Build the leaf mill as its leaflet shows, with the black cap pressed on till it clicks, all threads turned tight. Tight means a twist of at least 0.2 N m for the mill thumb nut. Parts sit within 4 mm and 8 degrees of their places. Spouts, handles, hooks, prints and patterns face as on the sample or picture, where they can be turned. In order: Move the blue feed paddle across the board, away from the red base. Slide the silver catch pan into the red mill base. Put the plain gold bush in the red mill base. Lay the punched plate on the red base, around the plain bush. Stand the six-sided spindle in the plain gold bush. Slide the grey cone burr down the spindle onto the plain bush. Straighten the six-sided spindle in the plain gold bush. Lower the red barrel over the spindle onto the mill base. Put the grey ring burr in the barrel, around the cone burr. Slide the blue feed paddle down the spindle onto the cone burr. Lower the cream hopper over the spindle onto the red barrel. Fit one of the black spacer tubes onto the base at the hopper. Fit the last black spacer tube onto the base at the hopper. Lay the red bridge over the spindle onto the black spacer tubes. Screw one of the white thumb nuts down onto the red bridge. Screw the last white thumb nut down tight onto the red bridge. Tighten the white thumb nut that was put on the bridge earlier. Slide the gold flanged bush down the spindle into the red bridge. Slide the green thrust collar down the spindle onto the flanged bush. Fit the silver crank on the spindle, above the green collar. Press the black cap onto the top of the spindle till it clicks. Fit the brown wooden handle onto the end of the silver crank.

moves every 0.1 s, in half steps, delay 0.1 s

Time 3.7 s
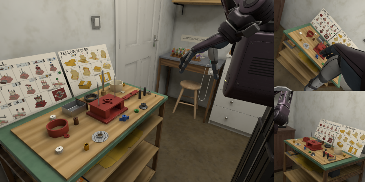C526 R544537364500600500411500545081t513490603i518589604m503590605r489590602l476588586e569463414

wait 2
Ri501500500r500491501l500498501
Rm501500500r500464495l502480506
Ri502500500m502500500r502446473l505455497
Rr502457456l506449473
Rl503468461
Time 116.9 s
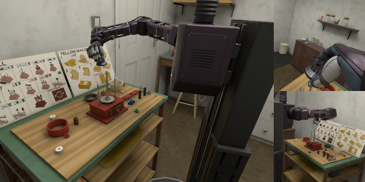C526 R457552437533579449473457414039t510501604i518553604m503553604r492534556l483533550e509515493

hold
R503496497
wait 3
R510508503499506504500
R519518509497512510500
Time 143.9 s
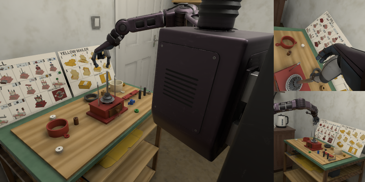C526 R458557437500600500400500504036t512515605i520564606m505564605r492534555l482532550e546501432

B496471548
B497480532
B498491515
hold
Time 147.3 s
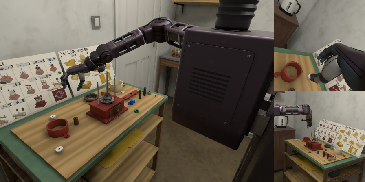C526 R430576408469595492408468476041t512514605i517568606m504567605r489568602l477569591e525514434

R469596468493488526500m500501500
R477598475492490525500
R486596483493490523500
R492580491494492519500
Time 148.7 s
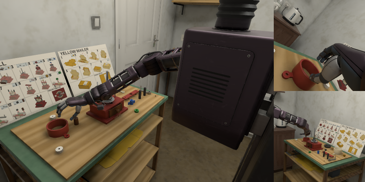C526 R423608401449584481422445470038t512514605i517565606m504565605r489565602l477566591e519548425

R503550500t500504500i500494500m500495500r500495500l500494500
R501544498t500504500i500493500m500495500r500495500l500494500
R500534497t500504500i500493500m500495500r500495500l500495500
R501522498t500505500i500493500m500495500r500495500l500495500
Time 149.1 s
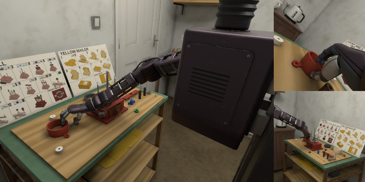C526 R424618402449584480422445470026t513519605i517557606m504559605r489559602l477559591e517554420

Rt500505500i501493500m500495500r500495500l500495500
Rt500505500i501493500m500495500r500495500l500495500
Rt500505500i500493499m500495500r501500500l500495500
Rt500505500i500498499m500495500r500501500l501495500
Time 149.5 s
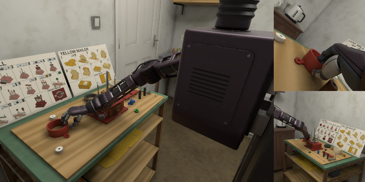C526 R424620402449584481422445470014t513525605i518550606m504553605r489554602l476554592e516556418

R501502498t500505500m500495500l500495500
Rt500506500m500495500l500494500
Rt500500499m500495500l500493500
Rm500495500l501492499
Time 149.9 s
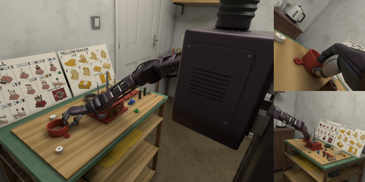C526 R424619402448583481422445470007t513528605i518549606m504547606r489556602l476551593e516556418

Rt501511496i499494498m500497498r500498499
Rt502521493i499489496m500496497r500497499
Rt503528488i499486494m500494495r500496499
Rm500493496
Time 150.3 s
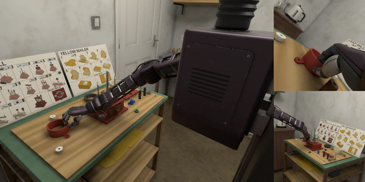C526 R424620402449584481422445470003t513532604i518548605m504546606r489555602l477544591e516556418

Rt503524489i499486494m500492496
Rr501496499
Rt502523489
hold
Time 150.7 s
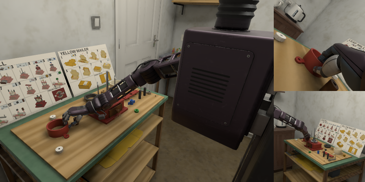C526 R424620402449584481422446470002t513532604i517548605m503546605r490554602l477544591e516556418

hold
hold
R500496500
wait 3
R501478498
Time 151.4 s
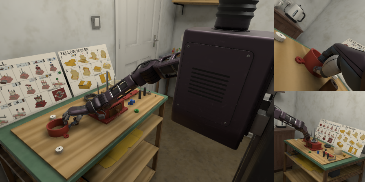C526 R424620402449584481421446470002t513532604i517548605m502546605r490554602l477544591e516556418

R501454498m501492495r500497499
R501426498
R503408497
R503402497
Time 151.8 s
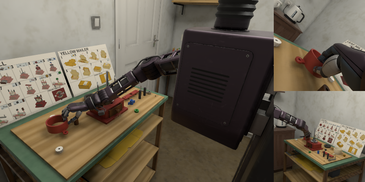C526 R424613402449584481421446470002t513532604i517548605m502546605r490553602l477544591e518551422

R503410497
R501430498
R501452498
R501476498
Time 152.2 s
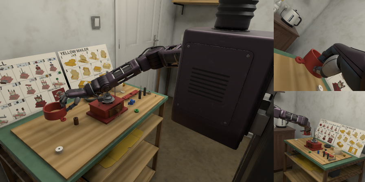C526 R424596402449584481421446470002t513532604i517548605m502546605r490553602l477544591e522542430

hold
R501496496
hold
Rt501523490i500485494
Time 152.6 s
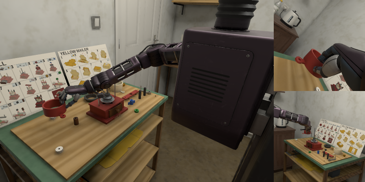C526 R424593402449584481421446470002t513532604i517548605m502546605r490553602l477544591e522540430

B499503498
B497511491
R500496497500500503500 B494524481
B490536472
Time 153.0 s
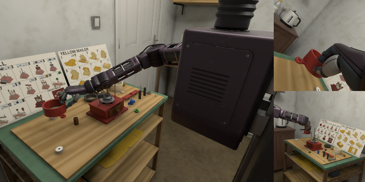C526 R424594402449584481421446471002t513532604i517548605m502546605r490553602l477544591e523540429

B488547465
B486554459
B485561453
R501498498 B485562451
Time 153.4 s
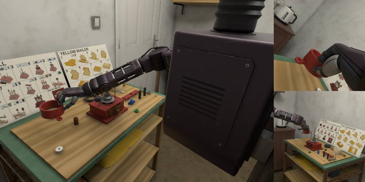C526 R423593397447584486419445479002t513532604i517548605m502546605r490553602l477544591e524541414

B485562452
B486560454
B487555458
B488546464
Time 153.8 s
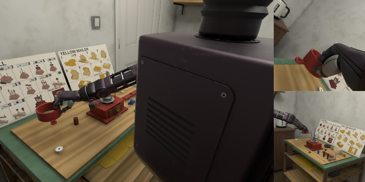C526 R422594391446584494417445491002t513532604i517548605m502546605r490553602l477544591e524541394

B490536471
B494524480
B497512491
hold
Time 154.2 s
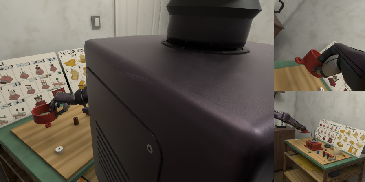C526 R420593387446584499416446498002t513532604i517548605m502546605r490553602l477544591e523541381

hold
hold
hold
hold
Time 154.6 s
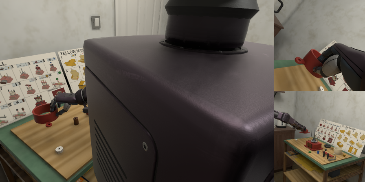C526 R420594387445584499416445499002t513532604i517548605m502546605r490553602l477544591e522541380

Rt500523489m502491495r499498499
hold
hold
R504480498502508501500m500492496
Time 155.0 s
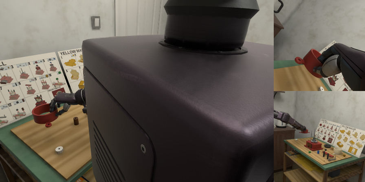C526 R420594387445584499416445499002t513532604i517548605m504546605r489553602l477544591e523541380

R507460501500516500500
R521442513500526500500
R533432526500534503500
R544430541500540503500
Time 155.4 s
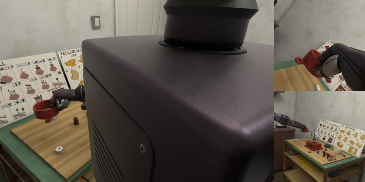C526 R422588388446584504416446507002t512532604i517548605m504546605r489553602l477544591e529549380

R547430546500542503500
R549436547502542501500
R550440546502542501500e525508498
R552444547500540503500
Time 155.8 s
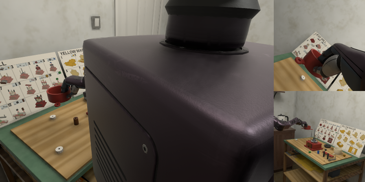C526 R431576397450584519421446530002t512532604i517548605m504546605r489553602l477544591e538558376

R552446547500540503500
R552448550502540501500
R552452550502540501500
R552454550502540501500
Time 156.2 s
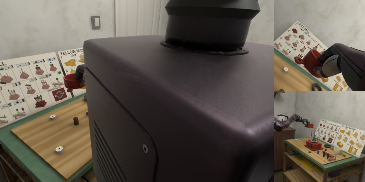C526 R442566408457584532432446551002t512532604i517548605m504546605r489553602l477544591e543558377

R553456549500540500500
R555456550500540500500e505478510
R555460553502540501500t500522490m500492495r500498500e506476511
R558464555502540501500
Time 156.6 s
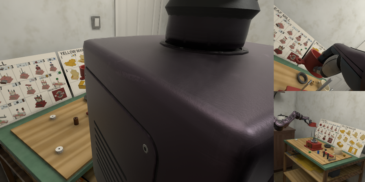C526 R454558419467585541449447568002t512532604i517548605m504546605r489553602l477544591e544556378

R555476553502538501500
R540508537504530501500
R523546517509518502500
R507560504509508502500
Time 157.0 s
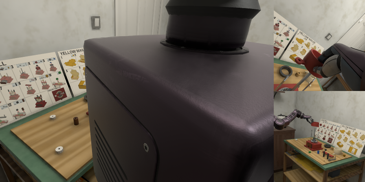C526 R465555430478584549468446578002t512532604i517548605m503546605r488553602l477544591e545554379

R501546498509502502500m501491495r501497499
R500524494
hold
hold
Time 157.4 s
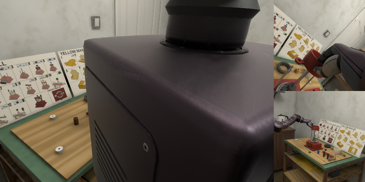C526 R466565432479582553471443577002t512532604i517548605m503546605r489553602l477544591e546560376

hold
hold
hold
R497500497500494500500
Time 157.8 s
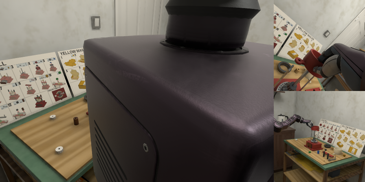C526 R466565431479582553471443577002t512532604i517548605m503546605r489553602l477544591e547560376

R497504497499490502500
R498510499497490503500
R498512499497494503500
R500510497
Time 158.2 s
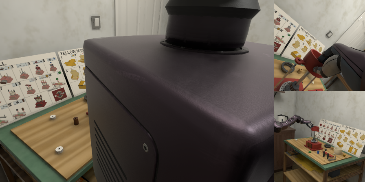C526 R465567432475583550468444576002t512532604i517548605m503546605r489553602l477544591e548560375

R498508496
R498506496
R498506496
R501502496
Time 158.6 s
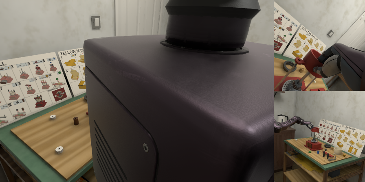C526 R465570432475583549467445577002t512532604i517548605m503546605r489553602l477544591e548561375

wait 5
R500496494
hold
hold
Rt501521491i500485493r500497499
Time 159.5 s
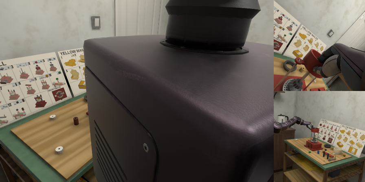C526 R465570432475583549468445577002t512532604i517548605m503546605r489553602l477544591e549562375

hold
hold
R498516496t500522490i498487494m501492495
R498538496502498501500e507512492
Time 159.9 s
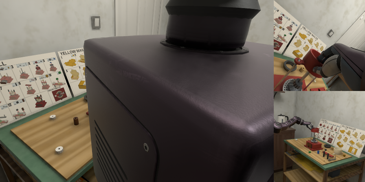C526 R465571432475583549468445577002t513531604i519547605m503545605r489553602l477544591e549562375

R501558496
R501564496
R501568496i500485494
R498566496
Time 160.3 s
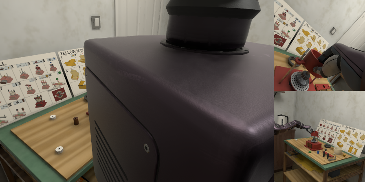C526 R465583432474583549467445577002t512532604i517548605m504545605r489552602l477544591e549566372

R500562497
R501556496502498501500
R501542496
R500526494
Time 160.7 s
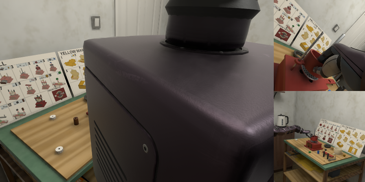C526 R465596432473583549467445576002t512531604i517547605m504545605r489552602l477544591e549571368

R498518496e497502497
R500516497
R500516497
R501512496
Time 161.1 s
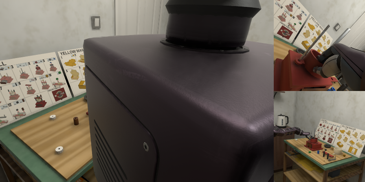C526 R465601432473583549467445576002t512531604i517547605m504545605r489552602l477544591e548573367

R501504496
hold
R498498496
hold
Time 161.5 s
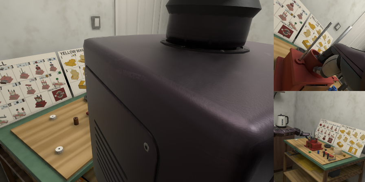C526 R465602432473583549467445576002t512531604i517547605m504545605r489552602l477544591e548573366

hold
Rt496491500i500504500m500504500r500502500l500505500
Rt496489500i500505500m500506500r500503500
Rt497488500i500505500r500503500l500506501
R500500497500500500500t498487499i500504500m500502500r500501500l500508501
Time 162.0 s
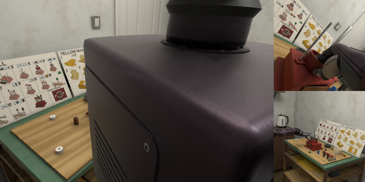C526 R465602431473583549467444576013t509524604i517551605m504549605r489554602l477548591e548574366

Rt499493499i500499500m500498500r500499500l501508501
Rt499498500i500497500m500497500r500497500l501507500
Rr500495499l502508500
Rt500502501i500496500m500496500r500493499l503509500
Ri500495499m500495499r500493498l503511501
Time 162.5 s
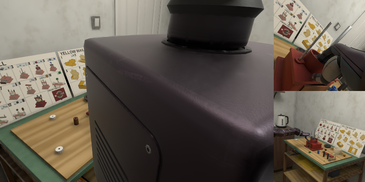C526 R466602431473583549467444576021t508517604i517551605m504549605r489554602l476552591e548574366

Rt500501500i500494499m500494499r501492498l504511500
Ri500494498m500495497r501492497
Ri500493498r501493497l503511501
Ri500494498m501497498r501494497l502510501
R498494496i499496498m501498498r501496497l500510501
R498482496i499498499m501499498l499509501
R497466495i499499499m500500498r500497498l499509501
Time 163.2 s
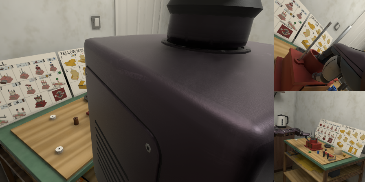C526 R466602432473583549467444576017t508518604i517548605m504547605r489553602l474553591e547574366

R499456492498500499500i500501500m500500499l501510501
R505442485495500496500i501502500m499500500r499497500l502510500
R509428484487500491500m499501502r500502502l503503500
R507422482478500486500i501501501r500503502l503499500
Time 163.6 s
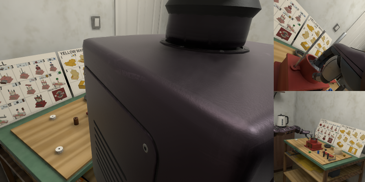C526 R466595430474584548467446577017t508518604i517549605m504547603r489550600l474564592e549571368

R505424485470502482500l502497500
R502432489466502481500r500502500e480438541
R499438492466502481500l501498500e476432540
R501450493470500482500e480436533
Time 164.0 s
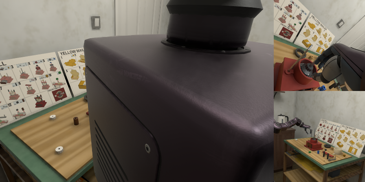C526 R467580427483593532463464586018t508518604i518550606m503548605r489553602l476563592e548561375

R501462493479500487500e483450523
R500476494488500492500e491468513
hold
R500496497498500499500
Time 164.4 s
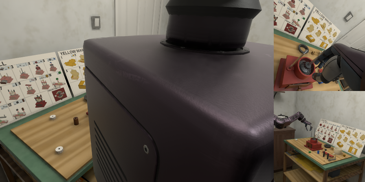C526 R468573426492598517461482590018t508518604i518550606m503548605r489554602l477562592e544550380

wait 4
R498500499
hold
hold
R498500496
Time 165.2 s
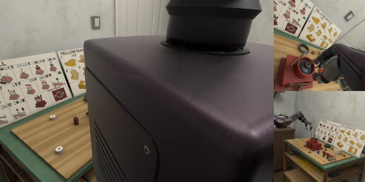C526 R468573426493598516461483590018t508518604i518550606m503548605r489554602l477562592e544550380

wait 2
R500480497e502482507
R500460497e504460514
R500440497e506442518
R500434497e504438517
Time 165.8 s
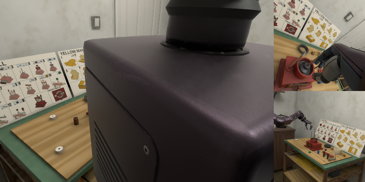C526 R468569426493598516461483590018t508518604i518550606m503548605r489554602l477562592e544547382

R500442497e505446512
R500460497e503460508
R500478497
hold
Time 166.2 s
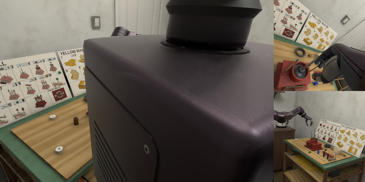C526 R468559426493598516461482590018t508518604i518550606m503548605r489554602l477562592e545536384

hold
hold
B500498502
B501494506
B502488512
